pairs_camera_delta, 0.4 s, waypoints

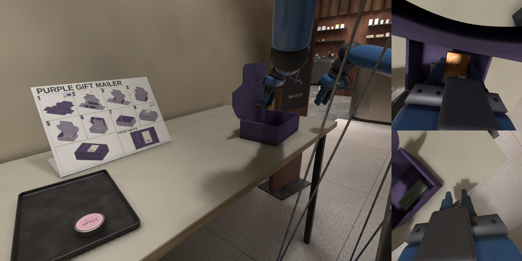R 543 -126 973, -8 71 70, 97 -11 23, 24. L 311 -119 1001, -23 84 49, 64 -25 73, 54. Base. Camera 335, -3 -95 -31

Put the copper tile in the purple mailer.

R: position x=+0 y=+0 z=+0 | L: position x=+15 y=-3 z=+16 rotation rx=+0.5 ry=+1.3 rz=+0.2 grip=-10 | base forward=+0 left=+0 turn_left=+0.0
